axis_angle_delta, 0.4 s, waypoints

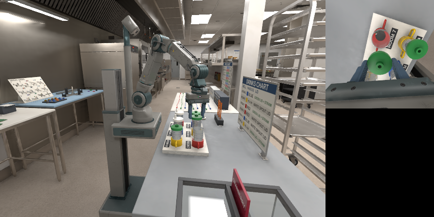R 416 -284 161, -1 1 -100, -94 -34 1, 57. Base. Camera 340 -1120 422, -11 96 -26, 99 12 0

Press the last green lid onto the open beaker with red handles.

position: 0.7 -5.1 -2.0; rotation: -0.85 -0.49 -0.17 0.3; gripper: 4.7
base: 0.0 0.0 0.0
